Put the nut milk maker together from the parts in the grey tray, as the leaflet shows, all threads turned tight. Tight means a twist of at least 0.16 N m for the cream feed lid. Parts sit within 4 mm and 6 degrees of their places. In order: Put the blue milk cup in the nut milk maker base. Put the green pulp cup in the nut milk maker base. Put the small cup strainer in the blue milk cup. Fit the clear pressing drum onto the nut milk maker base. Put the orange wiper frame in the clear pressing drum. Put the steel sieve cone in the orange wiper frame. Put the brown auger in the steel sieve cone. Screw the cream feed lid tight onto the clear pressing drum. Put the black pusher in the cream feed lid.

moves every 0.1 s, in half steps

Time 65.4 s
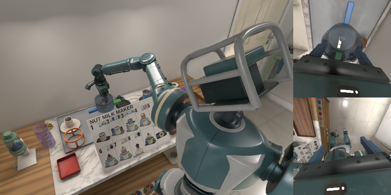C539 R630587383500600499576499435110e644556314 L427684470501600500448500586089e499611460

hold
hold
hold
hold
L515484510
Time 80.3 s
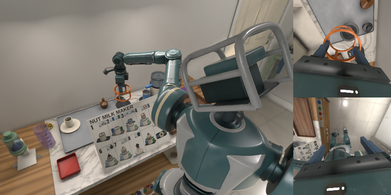C539 R631587383500600499576499435110e644556314 L459666477500600500505500600076e533605460

L575464566500528500500
L575464566501528498500
L575464566501526498500
L575464566500526500500
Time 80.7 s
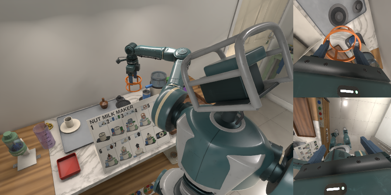C539 R631587383500600499576499435110e644556314 L476658492500600500525500597076e543602457

L575464566500526500500
L576464565501526498500
L576464565501526498500
L575464566500526500500
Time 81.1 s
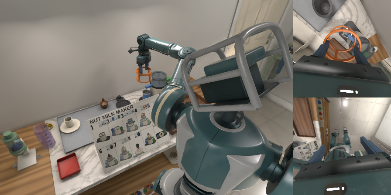C539 R631587383500600499576499435110e644556314 L493650507500600500544500590076e547600455

L577466568500528500500
L577472568501528498500
L572488564501526498500
L567506557501522498500
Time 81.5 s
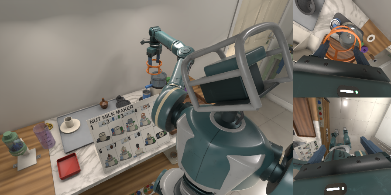C539 R631587383500600499576499435110e644556314 L510644521499600500562500579076e545600455

L549528541501516498500
L530542526501510498500
L513538513
L502528504500502500500
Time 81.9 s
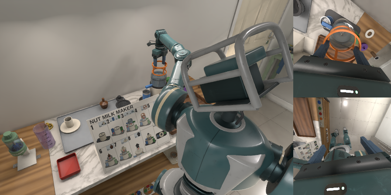C539 R631587383500600499576499435110e644556314 L517651528500600500568500573076e543605457

L500514500
hold
hold
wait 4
L500502500
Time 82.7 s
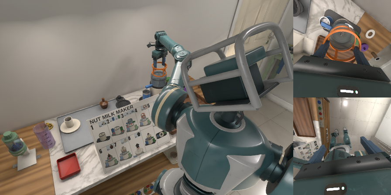C539 R631587383500600499576499435110e644556314 L517653528500600500569500573076e543606458

L499504502
L499504502
L499504502
L499506502
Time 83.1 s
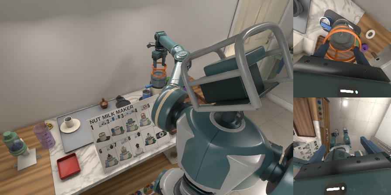C539 R631587383500600499576499435110e644556314 L517654528500600500569500573076e543606458

L500508500
L500510500
L500510500
L498510499
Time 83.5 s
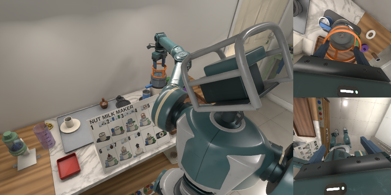C539 R631587383500600499576499435110e644556314 L517656528500600500569500573076e543607458

L498510499
L500510500
L500510500
L500510500
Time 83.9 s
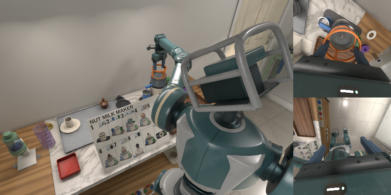C539 R631587383500600499576499435110e644556314 L517658528500600500569500573076e544608458

L500510500
L500510500
L500510500
L500510500
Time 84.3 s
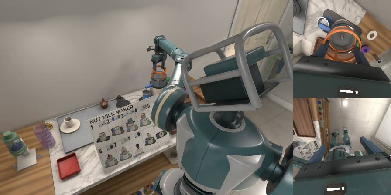C539 R631587383500600499576499435110e644556314 L517661528500600500569500573076e544609458

L500512500
L501512498
L501510498
L500508500
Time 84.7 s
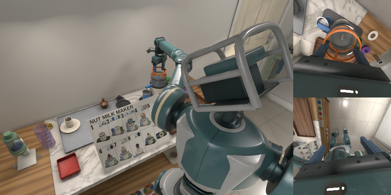C539 R631587383500600499576499435110e644556314 L517663528500600500569500573076e545611458

L499510502
L500510500
L500510500
L500510500
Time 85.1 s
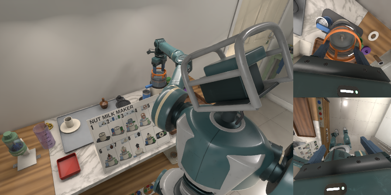C539 R631587383500600499576499435110e644556314 L517665528500600500569500573076e545612458

L500510500
L500510500
L500510500
L500510500
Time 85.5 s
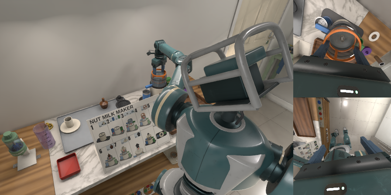C539 R631587383500600499576499435110e644556314 L517668528500600500569500573076e545613458

L500510500
L500510500
L500510500
L500510500
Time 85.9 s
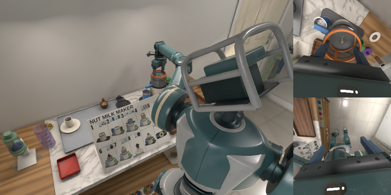C539 R631587383500600499576499435110e644556314 L517670528500600500569500573076e545614458

L500510500
L500510500
L500510500
L500510500
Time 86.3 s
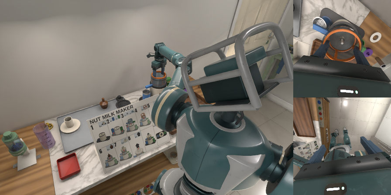C539 R631587383500600499576499435110e644556314 L517672528500600500569500573076e545615459

L500510500
L500510500
L500510500
L500510500
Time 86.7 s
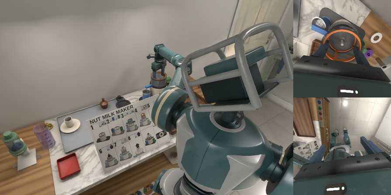C539 R631587383500600499576499435110e644556314 L517675528500600500569500573076e546616459

L501510498
L501510498
L500514500
L500500500
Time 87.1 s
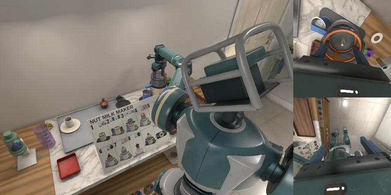C539 R631587383500600499576499435110e644556314 L517675528499600500569500572076e546617459

L500500500
hold
hold
hold
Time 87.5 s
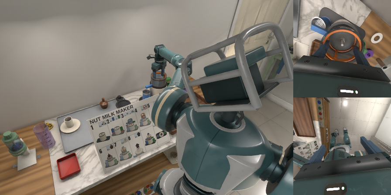C539 R631587383500600499576499435110e644556314 L517675528500600500569500573076e546617459

hold
L500500500500500500490
L500500500500498500490
L500500500500498500490
L500500500500500500494
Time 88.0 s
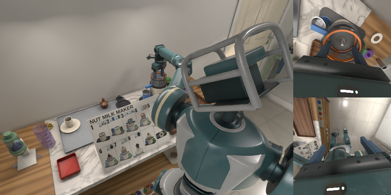C539 R631587383500600499576499435110e644556314 L517675528500600500568500573065e546617459

hold
hold
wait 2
L500478500
L498452499
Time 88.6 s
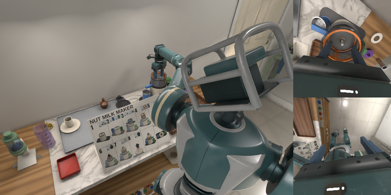C539 R631587383500600499576499435110e644556314 L517674528500600500568500573060e546616459

L494430495
L485422490501502498500
L464438477500506500500
L446464463500508500482
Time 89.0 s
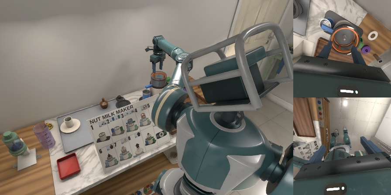C539 R631587383500600499576499435110e644556314 L513659525500600500570500572060e545608457

L431492451500508500500
L422514447500510500500
L419528447500510500500
L422536447500510500500
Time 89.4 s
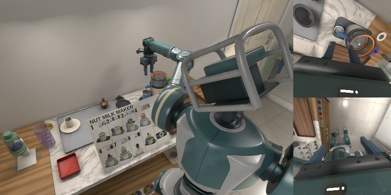C539 R631587383500600499576499435110e644556314 L497660514501600501575499566042e546606457

L422538447499510502500
L424538448499510502500
L422538447500510500500
L422538447500510500500
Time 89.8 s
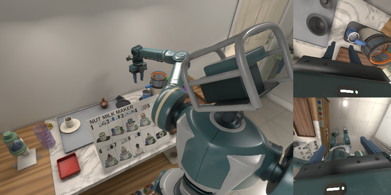C539 R631587383500600499576499435110e644556314 L480669502501600501580499560042e541607459

L422540447500508500500
L425544449499508502500
L431552451499508502500
L438560456500508500500
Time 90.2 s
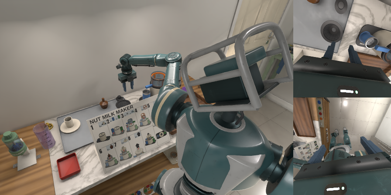C539 R631587383500600499576499435110e644556314 L463679491500600500583500555042e531611462

L449568465502506501500
L463570476502504501500
L478564486500504500500
L491552493
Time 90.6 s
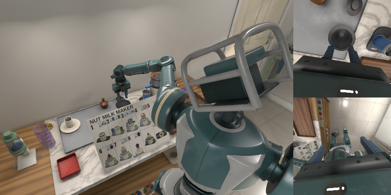C539 R631587383500600499576499435110e644556314 L454694485501600500586499551042e523617463

L495538496
L498526499
L500514500
hold
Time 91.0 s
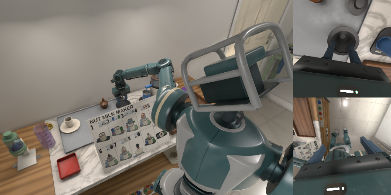C539 R631587383500600499576499435110e644556314 L454700485501600500586499551042e522620464

hold
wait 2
L503512502
L505524504
L503528502
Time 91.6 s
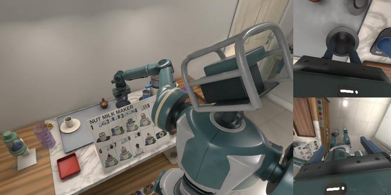C539 R631587383500600499576499435110e644556314 L455702485501600500586499551042e521621464

L502524501
L500518500
L500512500500500500518
L500508500
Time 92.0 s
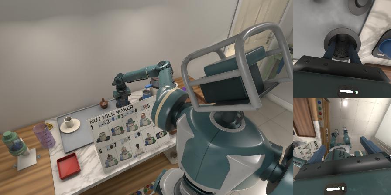C539 R631587383500600499576499435110e644556314 L455707485501600500586499551047e521623464

hold
hold
hold
hold
L500476500
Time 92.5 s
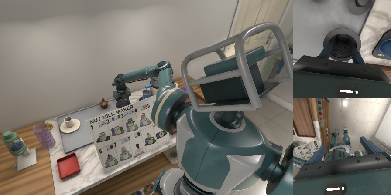C539 R631587383500600499576499435110e644556314 L455707485501600500586499551057e521624464

L500448500
L500422500
L500404500
L502396501
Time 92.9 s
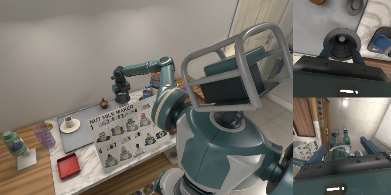C539 R631587383500600499576499435110e644556314 L455691485501600501586499551057e523616463

L503396502
L514398511
L530404521
L547416534
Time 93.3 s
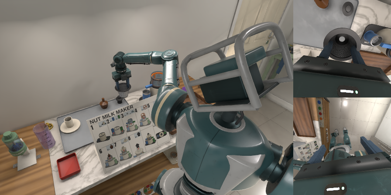C539 R631587383500600499576499435110e644556314 L458669488501600501586499552057e528606461

L562430544
L573446549
L578456553
L581462556
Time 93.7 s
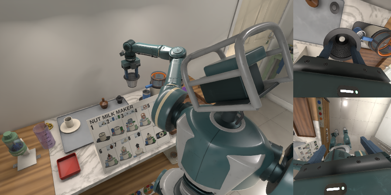C539 R631587383500600499576499435110e644556314 L473656498500600500586500552057e537601458

L584466555
L584466555
L583466557500500500500
L583468557
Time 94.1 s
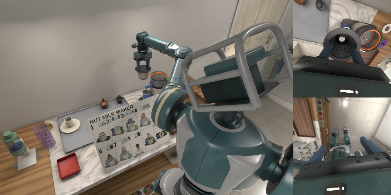C539 R631587383500600499576499435110e644556314 L492648511500600500586500552057e543600456

L583470557500500500500
L585482556
L582500554
L565528543
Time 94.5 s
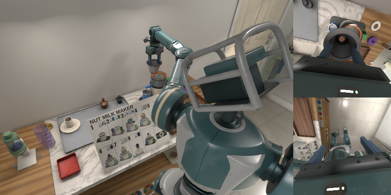C539 R631587383500600499576499435110e644556314 L510644523499600500586501552057e543601456

L544552532
L522562517
L508558506500500500500
L502542501
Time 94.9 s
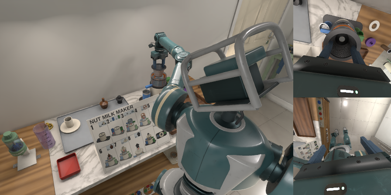C539 R631587383500600499576499435110e644556314 L517657527500600500586501552057e544608458

L500526500
L500512500
L500504500
hold
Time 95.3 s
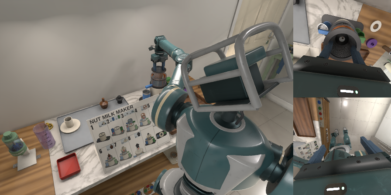C539 R631587383500600499576499435110e644556314 L517660528500600500586500552057e545610458

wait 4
L500500500
L503504500
L503506500
L504506501
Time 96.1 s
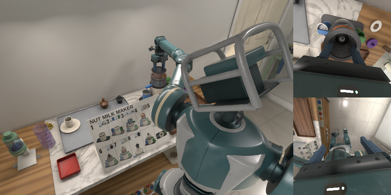C539 R631587383500600499576499435110e644556314 L517661528500600500586501552057e545610458

L502506501
L502508501
L500510500
L500510500
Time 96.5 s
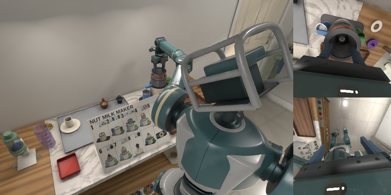C539 R631587383500600499576499435110e644556314 L517663528500600500586501552057e545611458

L500508500
L500508500
L500510500
L501510498
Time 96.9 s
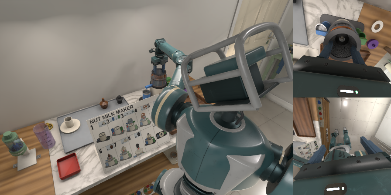C539 R631587383500600499576499435110e644556314 L517665528500600500586501552057e546612458

L501510498
L500508500
L500508500
L500510500
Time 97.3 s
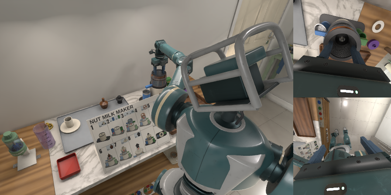C539 R631587383500600499576499435110e644556314 L518668528500600500586500551057e546613458

L500510500
L498510499
L498510499
L500510500
